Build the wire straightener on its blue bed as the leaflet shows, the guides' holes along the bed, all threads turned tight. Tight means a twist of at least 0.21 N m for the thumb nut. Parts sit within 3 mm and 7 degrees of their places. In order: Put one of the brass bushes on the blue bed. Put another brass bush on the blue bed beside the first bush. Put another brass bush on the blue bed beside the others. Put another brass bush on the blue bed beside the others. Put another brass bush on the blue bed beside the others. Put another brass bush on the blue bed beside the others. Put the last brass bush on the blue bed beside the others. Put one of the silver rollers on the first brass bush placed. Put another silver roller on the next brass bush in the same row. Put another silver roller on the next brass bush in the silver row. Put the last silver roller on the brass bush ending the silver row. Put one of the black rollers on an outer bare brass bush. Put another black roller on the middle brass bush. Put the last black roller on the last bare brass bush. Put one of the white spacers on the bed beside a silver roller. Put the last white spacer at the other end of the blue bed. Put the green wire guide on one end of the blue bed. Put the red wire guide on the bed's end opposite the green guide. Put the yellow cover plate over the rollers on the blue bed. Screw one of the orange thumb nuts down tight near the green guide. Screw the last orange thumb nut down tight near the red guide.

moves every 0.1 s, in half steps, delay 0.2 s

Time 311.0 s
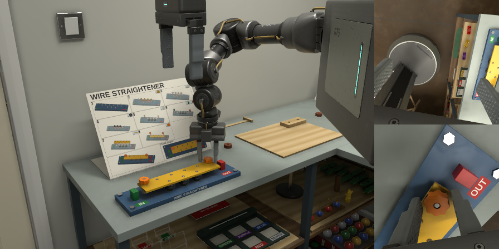C520 R514631512500600500600500503039e536535561 L498536406500600500456500590110e539449354

R500500500500390500500
R500500500500390500500
R500498500499392502500e498488499
R500498500499392502500
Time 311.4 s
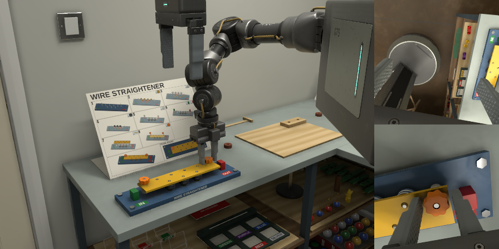C520 R514631512500600500570500571039e535534560 L498536406500600500456500590110e539449354

R500500500500392500500
R500500500500392500500
R500500500500392500500
R500500500500398500500e497492497
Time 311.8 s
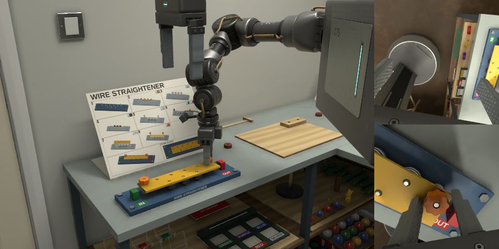C520 R514631512500600500501500600039e535532560 L498536406500600500456500590110e539449354

R500500500500422500500
R500500500500450500500
R503502500500476500500
hold
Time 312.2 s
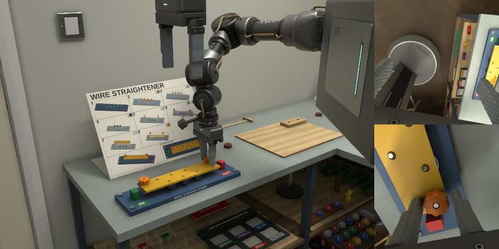C520 R514631512500600500442500582039e534531560 L498536406500600500456500590110e539449354

R500500500500498500500
R500500500500500500479
hold
hold
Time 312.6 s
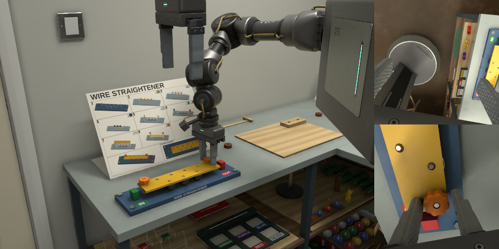C520 R514632512500600500437500577039e534531560 L498536406500600500456500590110e539449354

hold
hold
hold
R500500500500504500500
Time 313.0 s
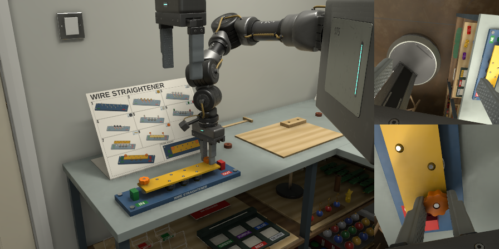C520 R514632512500600500437500578028e534531560 L498536406500600500456500590110e539449354

R500500500500530500500
R500500500500560500500
R500500500500590500500e500502500
R500500500500608500500
R500500500500616500500
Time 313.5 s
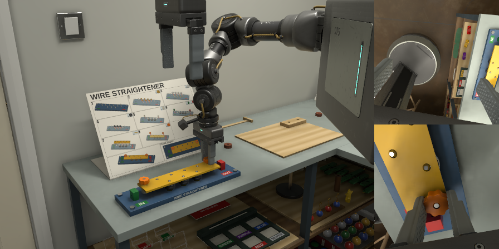C520 R514632512500600500461500592028e535532560 L498536406500600500456500590110e539449354

R500500500500616500500
R500500500500618500500e503506503
R500500500500620500500
R500500500500620500500
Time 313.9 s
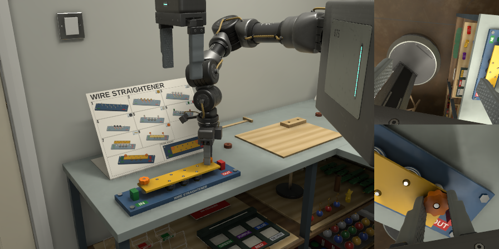C520 R514632512500600500539500592028e535533560 L498536406500600500456500590110e539449355

R500498500500618500500e503506503
R500498500500618500500
R500498500500618500500
R502498501500618500500e505506504
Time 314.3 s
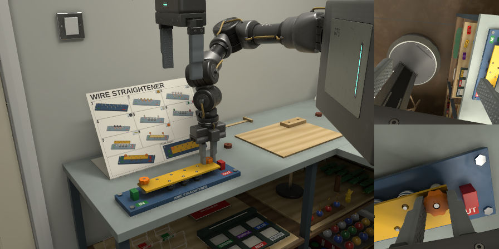C520 R514632512500600500595500533028e536535561 L498536406500600500456500590110e539449354

R502498501500618500500
R502498501500618500500
R502498501500614500500e503504503
R502498501500604500500
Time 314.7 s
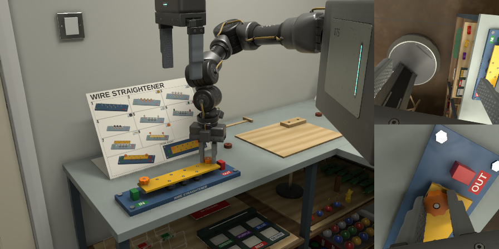C520 R514632512500600500588500452028e537537561 L498536406500600501456500590110e539449354

R500498500500586500500
R500498500500552500500
R498498499500522500500
hold
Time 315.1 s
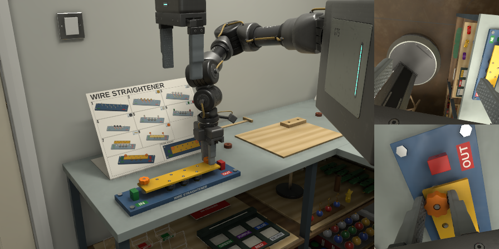C520 R514632512500600500541500409030e537538562 L498536406500600500456500590110e539449354

hold
R500500500500500500510
hold
hold
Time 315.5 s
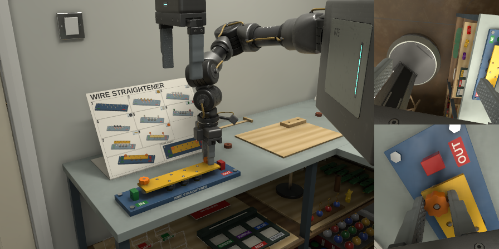C520 R514632512500600500537500407029e537538562 L498536406500600500456500590110e539449354

hold
R500496500
R500484500
R498466499e497472500
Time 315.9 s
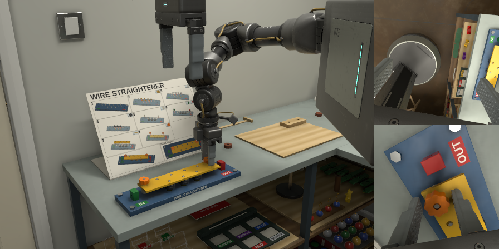C520 R514632512500600500537500407040e537537562 L498536406500600500456500590110e539449354

R498440496500496500500e493440499
R499418489500492500540e491418495
R494414476500480500540e483418480
R488424464500470500540e475422468
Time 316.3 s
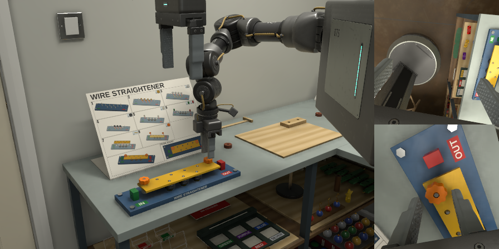C520 R514621511500600500540500408040e536527562 L498536406500600500456500590110e539450355

R486442457501464498540e470438464
R485450456501462498540e471454463
R485454456500462500539e474462460
R486456457500462500500
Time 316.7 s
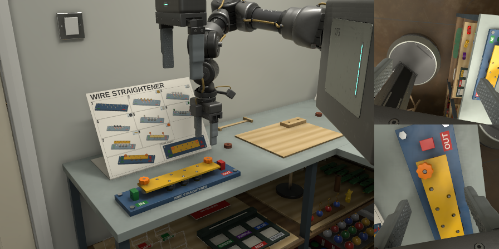C520 R511607503500600500560500420085e531514555 L498536406500600500456500590110e539449354

R488464464500470500500e483460467
R491472474500478500500e489458473
R495486488e496472483
R498494496
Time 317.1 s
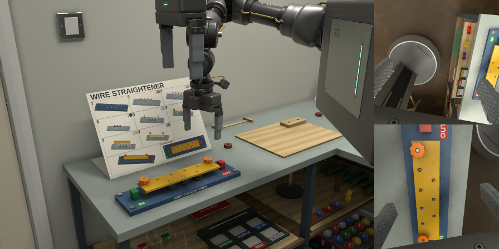C520 R509600496500600500576501435109e527506548 L498536406500600500456500590110e539449355

R500500500
hold
hold
hold
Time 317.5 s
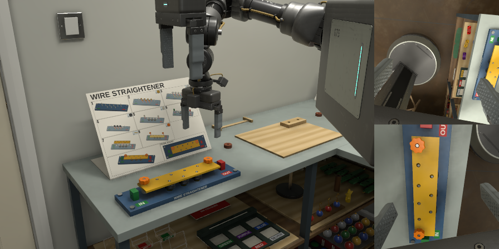C520 R508599495500600500577500436109e527504547 L498536406500600500456500590110e539449355

R500500500
hold
hold
hold
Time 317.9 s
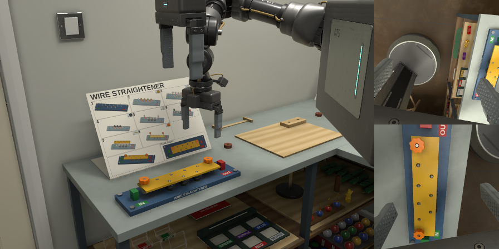C520 R508599495500600500577500436109e527505547 L498536406500600500456500590110e539449355

hold
hold
hold
hold
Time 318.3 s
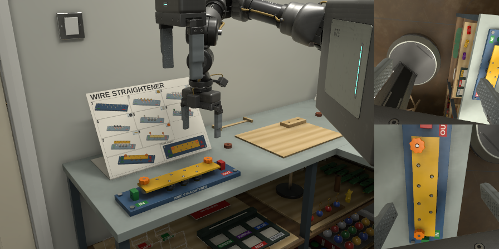C520 R508599495500600500577500436109e527505547 L498536406500600500456500590110e539449354

hold
hold
hold
hold
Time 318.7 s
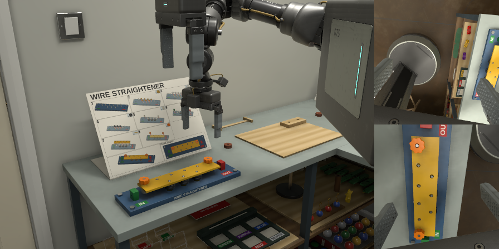C520 R508599495500600500577500436109e527505547 L498536406500600500456500590110e539449354

done
